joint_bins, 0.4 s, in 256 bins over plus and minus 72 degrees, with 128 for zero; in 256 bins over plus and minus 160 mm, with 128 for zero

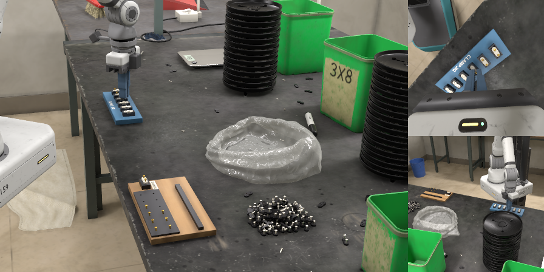R joints -64 21 119 0 40 66, 254 400 802, 0 -1 -100, 3 100 -1, 4. Torso joints 356. Camera 919 -1003 1385, -27 87 -42, 95 31 3

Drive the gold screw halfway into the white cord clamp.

128 128 128 128 128 213 1 128
